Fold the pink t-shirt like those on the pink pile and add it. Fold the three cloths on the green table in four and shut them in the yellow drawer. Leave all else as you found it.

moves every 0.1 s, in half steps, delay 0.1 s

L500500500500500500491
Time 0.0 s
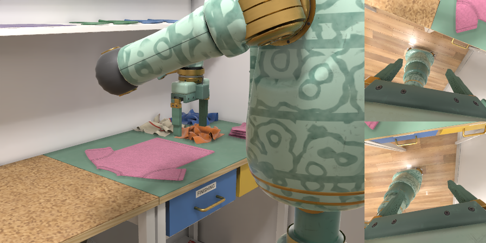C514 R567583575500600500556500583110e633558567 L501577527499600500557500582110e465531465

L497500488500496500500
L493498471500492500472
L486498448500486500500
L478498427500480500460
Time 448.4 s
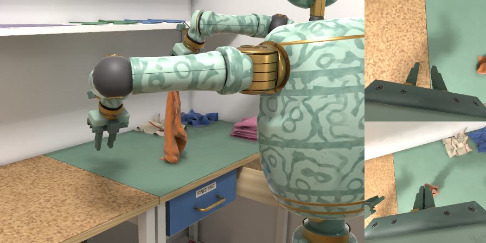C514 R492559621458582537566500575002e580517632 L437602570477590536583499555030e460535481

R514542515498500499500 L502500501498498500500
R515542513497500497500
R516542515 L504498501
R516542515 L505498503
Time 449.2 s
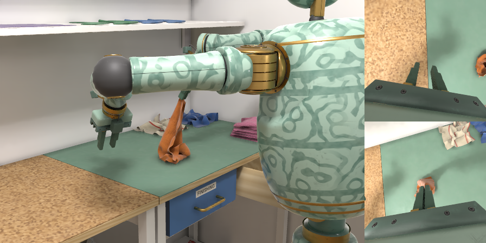C514 R499577628460585535566500575002e586528639 L439602571475590535581500558030e460535482

R523536519 L515498505500496500500
R525536519500500498500 L517498504500496500500
R527536518 L517498504500496500500
R527536518 L520500506
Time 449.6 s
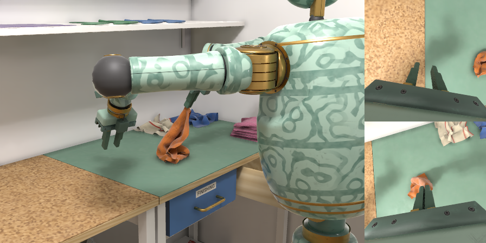C514 R504586632461585535566499575002e591532642 L443601573474590534579500561030e460535483

R525534521498500499500 L520500506500496500500
R527534520 L520500506
R527532520 L520498507500496502500
R529532520 L522498507500496502500
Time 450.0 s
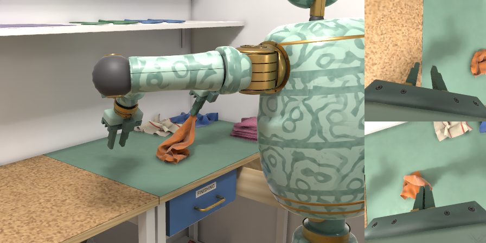C514 R510593637462586534566500575002e597537645 L447602574472590533578500563030e459536485

R530532522500500498500 L522498507502496500500
R530532522 L522500507502496500500
R527532520 L522500507500496500500
R530530522 L522500507500496500500
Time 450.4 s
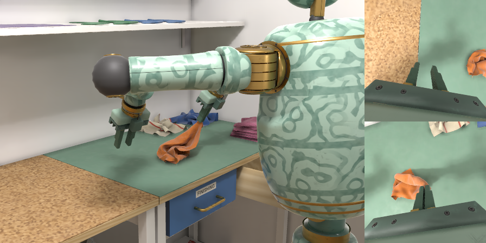C514 R516600641462586534566500575002e603541648 L452602576471590533576500565030e459536487

R532530521 L525498509500496502500
R532528521 L525500509500494502500
R532528521 L525500509500494500500
R532528523 L527502510500496500500
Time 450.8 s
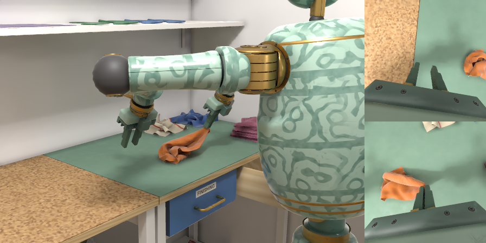C514 R523607646462586534566500575002e611545650 L457602578469589532573500568030e458536491

R532528521 L527502510502494501500
R534526521 L529502510502494501500
R534526523 L529502511500494500500
R536526522 L532504513500494500500e497494532
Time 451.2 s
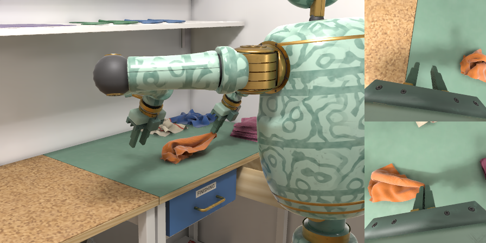C514 R530613651462586534566500575002e618549651 L463602580467589532570500572030e458537496

R536524522 L531504511500494502500
R536522522 L534504512500496502500
R536520520 L534504512502496500500
R529516518 L527504510502496500500
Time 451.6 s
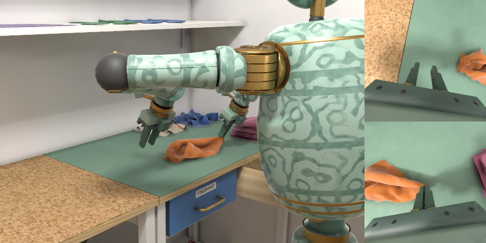C514 R537618655462586534566500575002e624550651 L469604583465589531567500574030e458536502

R522510513500500498500 L520502507500496502500
R512504505 L511500504
hold
hold
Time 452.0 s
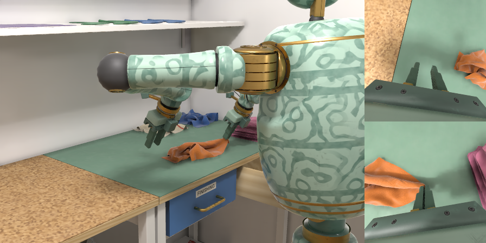C514 R541620657463587533566500575002e629551652 L473604584464588531566501575030e458537506

R500498500
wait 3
R502498500
hold
hold
R500498500
hold
L505500505
L516500515502502500500
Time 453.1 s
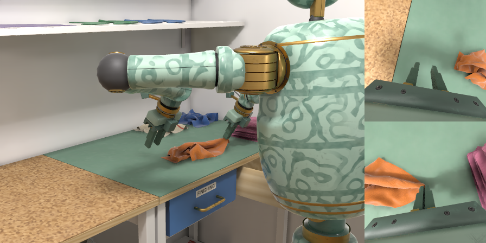C514 R541620658463587533566499575002e629551652 L473604584464588531566501575030e458537507

L527502528502506500500
L536504541500508500500
L544506547500510502500
L547508550502510501500
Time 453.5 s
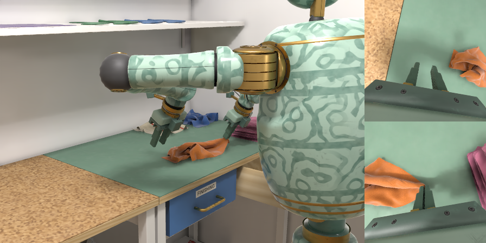C514 R541620658463587533566499575002e629551652 L478605590465588532568500573030e459537513

L545510549502510500500
L544512547502510500500
L544514547502512501500e521508555
L544514547502512501500
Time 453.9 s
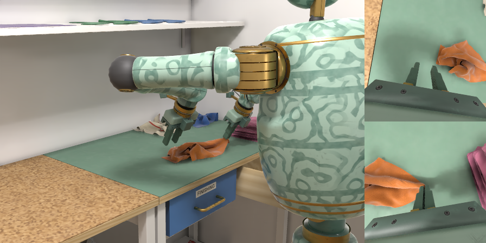C514 R541620658463587533566499575002e629551652 L489608602468587536574500567030e464540529

L544516547502512500500
L544518547502512500500
L544520547502512500500
L542524548502512501500
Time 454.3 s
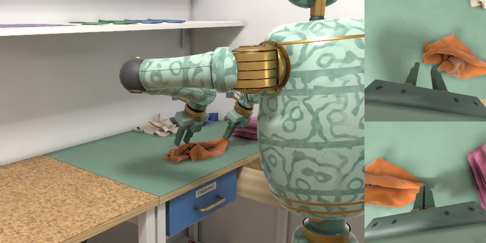C514 R541620658463587533566499575002e629551651 L497611611470587539579500561030e468543537

L541528544502514500500
L539532542502514500500
L533530535500512500500
L527524526500510500500
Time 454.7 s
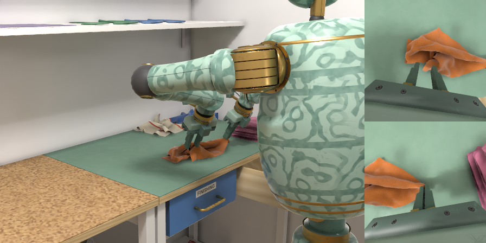C514 R541620658463587533566499575002e629551651 L507618623474587543586500552030e476550548

L516514517502506500500
hold
hold
L500498500
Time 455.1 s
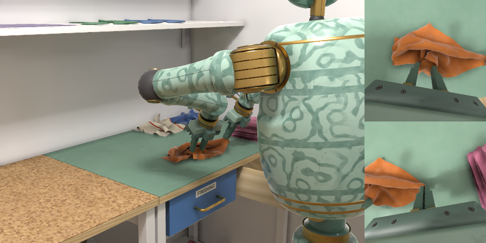C514 R541620658463587533566499575002e629551651 L510621626476587544587499549030e478552549

hold
L503502495
L510506489500496500500
L511510487498494500500e506500509
L508514492499494502500
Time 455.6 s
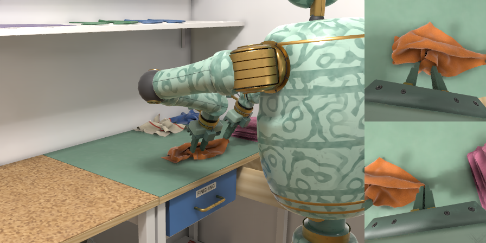C514 R541620658463587533566499575002e629551652 L511622624476587544586499550030e478552550

L503518497500494502500
L499520502
L495514505
L499506502
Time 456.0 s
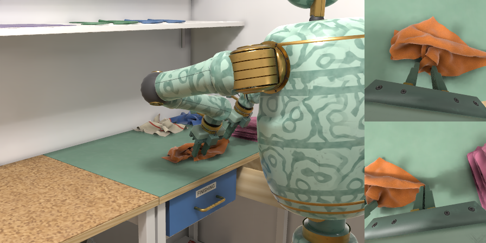C514 R541620658463587533566499575002e629551652 L511626624473586543585500553030e480554551

hold
hold
hold
L500502498
L501506498
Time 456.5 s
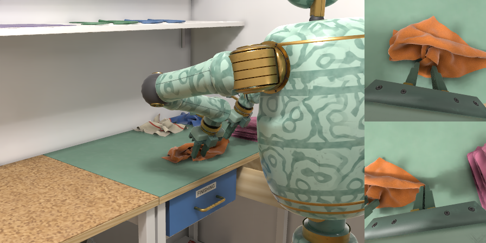C514 R541620658463587533566499575002e629551652 L511627625473586543585500553030e480555551

hold
hold
hold
L500500500
L500502500
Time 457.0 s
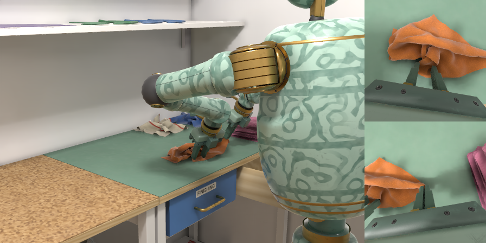C514 R541620658463587533566499575002e629551652 L511628624473586543585500553030e480555551

L501504498
L501506498
hold
L500504498498500499500
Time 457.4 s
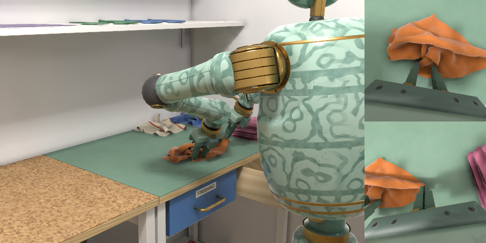C514 R541620658463587533566499575002e629551652 L511628624473586543585500553030e480556551

hold
hold
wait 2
L500504500500500500495
hold
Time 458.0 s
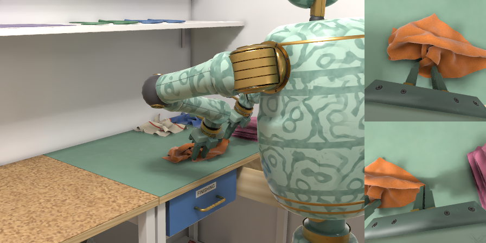C514 R541620658463587533566499575002e629551652 L511628624474587542585500553026e480556551

L501506498
hold
hold
hold
hold
hold
hold
L500504498
hold
hold
L501506498
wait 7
L501504498
hold
L500506498
hold
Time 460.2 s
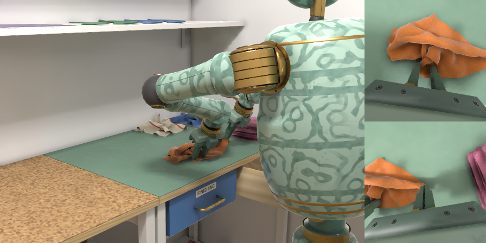C514 R541620658463587533566499575002e629551652 L511628624473586543585500553025e480556551

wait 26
L501504498500500500495
hold
L500506500500500498497
hold
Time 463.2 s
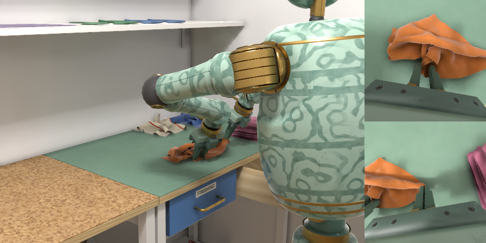C514 R541620658463587533566499575002e629551652 L511628624473586543585500553017e480556551

L500506498498500500497
hold
L502506500500500498495
hold
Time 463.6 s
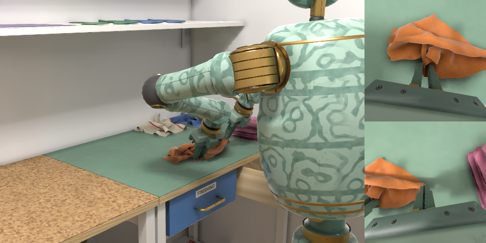C514 R541620658463587533566499575002e629551652 L511628624473587542585500553010e480556551

L500504498500500500495
L500506498498500500495
L500510498
L500506498
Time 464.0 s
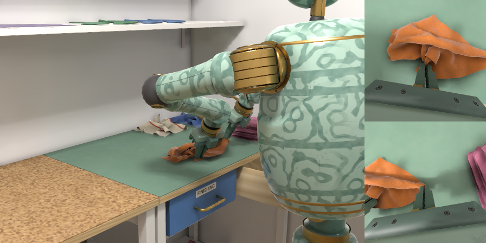C514 R541620658463587533566499575002e629551652 L511628625473586542585500553005e480556551

hold
L500506498500500498490
hold
hold
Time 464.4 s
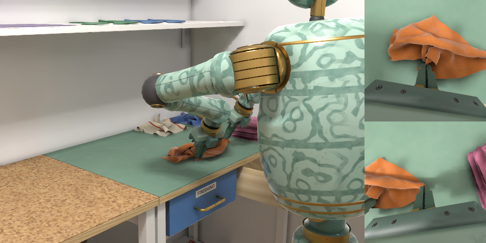C514 R541620658463587533566499575002e629551652 L511627624474587543585500553002e480555551

hold
L501506498
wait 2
R501494496500504500500 L499494496498496500500
R500490490 L498480492498492500500
R500482484499506502500e494486501 L494462491500486500500
R501474479499508502500 L490452486500482500500
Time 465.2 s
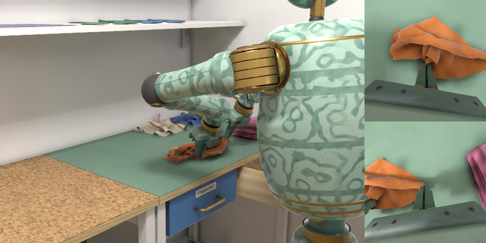C514 R541619657463587534567499574002e629551652 L511625624472587541583500555002e480554551

R499470478500508500500 L488448484500480500500
R499470478500508500500 L490448484498480500500
R499468478 L490448482498484500500
R496462476 L491448480498490500500
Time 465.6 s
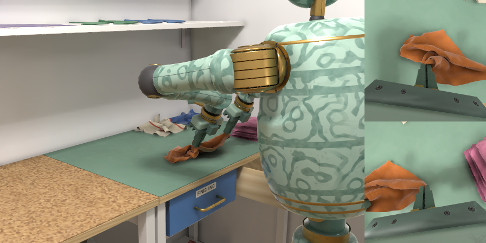C514 R541612652464586536572501570002e627547652 L508613620467587536574500568002e477546550

R494458475500498498500 L492450475498494500500
R494458475497496497500 L493452473500494498500
R496456474 L497454472500496498500
R496454474500496498500 L499454469498496500500
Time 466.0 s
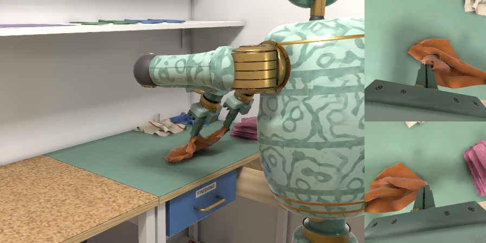C514 R539603646465587534570501571002e625541653 L507602615466587535570499571002e474538547

R494452475 L500454467498496500500
R494450475498496500500 L498456467498496499500
R494450475 L498456467498496499500
R494452475500498498500 L500454467498496499500
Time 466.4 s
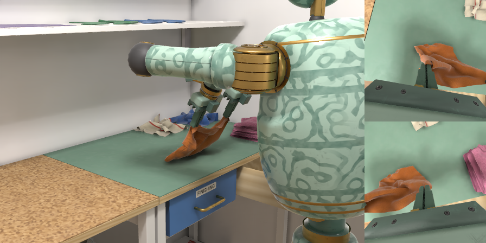C514 R538594642464587533568501573002e623537653 L507594609465588533569500572002e472532545

R494452475500496498500 L500454465498496499500
R496452474498496499500 L498456467498496500500
R496452474 L499454469498496500500
R498452474 L499454469
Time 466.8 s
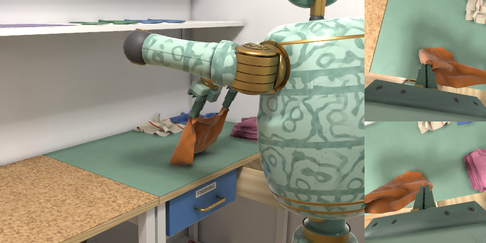C514 R537582635464588531566501575002e620528652 L506583601465588531567500574002e469521539

R497452472 L497454470
R497452472500500498500 L497452470
R498452474 L497452470500500498500
R500454473 L497454470
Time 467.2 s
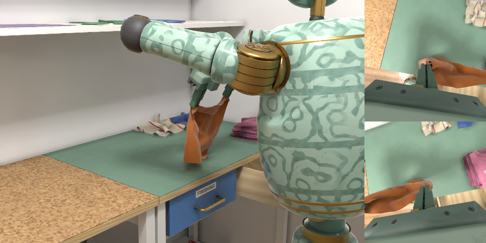C514 R537573630465588531566500575002e617521651 L506574595465588531566500575002e468515535

R501454471 L497454470
R502452473 L499452469498498500500
R502452473 L499452471
R500454473498500499500 L497454472
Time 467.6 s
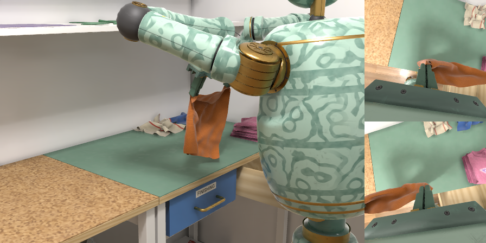C514 R537563625465589531566500575002e615513649 L505564588466589530566500575002e468507527

R501464477 L497464478
R500474484 L498474484500500498500
R500486492 L500486492
R501494498
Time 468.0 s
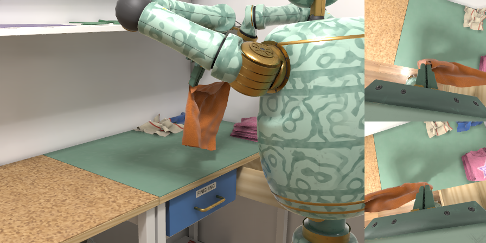C514 R537555620466589530566500575002e613505646 L505555583466589530566500575002e468501521

hold
hold
hold
hold
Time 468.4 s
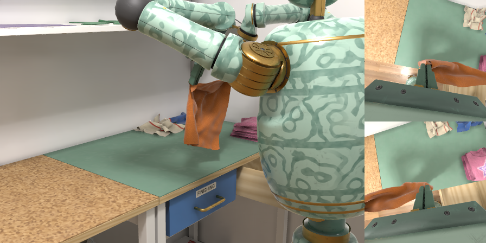C514 R537554620466589530566501575002e614505646 L505555583466589530566500575002e468501521

hold
hold
hold
hold
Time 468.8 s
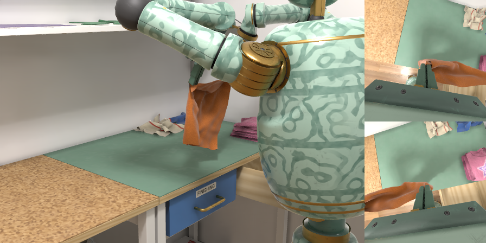C514 R537554620466589530566501575002e614505646 L505555583466589530566500575002e468501521

hold
hold
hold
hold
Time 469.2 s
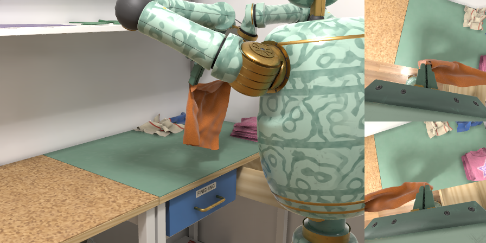C514 R537554620466589530566501575002e614505646 L505555583466589530566500575002e468501521

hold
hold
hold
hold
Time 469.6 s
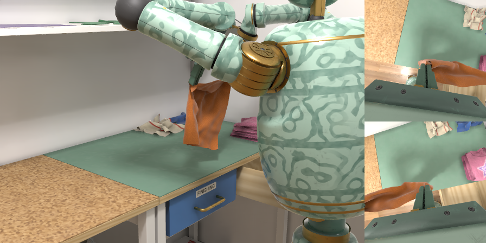C514 R537554620466589530566501575002e614505646 L505555583466589530566500575002e468501521

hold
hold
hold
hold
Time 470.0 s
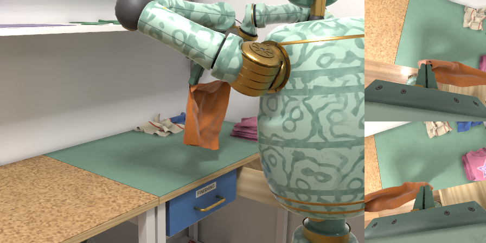C514 R537554620466589530566501575002e614505646 L505555583466589530566500575002e468501521

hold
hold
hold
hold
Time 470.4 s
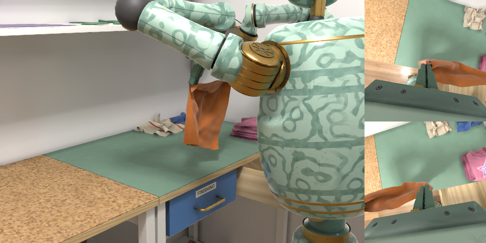C514 R537554620466589530566501575002e614505646 L505555583466589530566500575002e468501521

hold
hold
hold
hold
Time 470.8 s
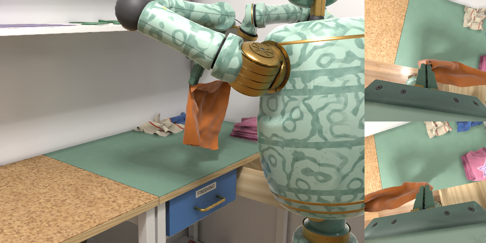C514 R537554620466589530566501575002e614505646 L505555583466589530566500575002e468501521

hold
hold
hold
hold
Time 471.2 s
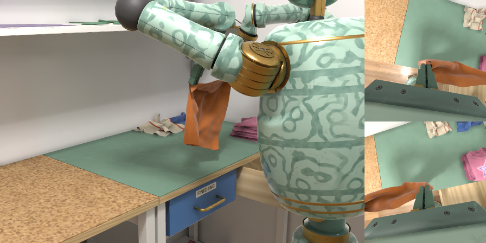C514 R537554620466589530566501575002e614505646 L505555583466589530566500575002e468501521

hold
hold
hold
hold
